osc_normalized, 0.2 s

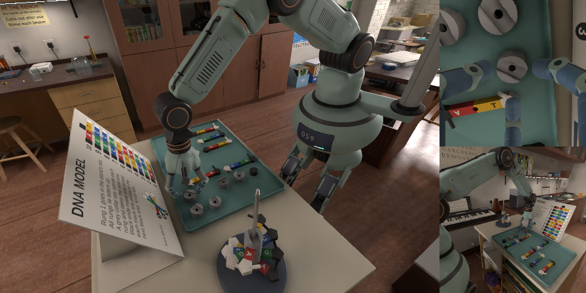R 558 -110 53, 0 0 -100, 54 -84 0, 45, tips 0 -30 146, 27 15 147, -26 16 147. Base. Camera 754 290 520, -51 -62 -60, -75 66 -5

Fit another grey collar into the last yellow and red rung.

[0.000, -0.003, -0.019, -0.001, -0.003, -0.004, 0.37, 0.000, 0.000, 0.000, 0.000, 0.000, 0.000, 0.000, 0.000, 0.000, 0.000, 0.000, 0.000]
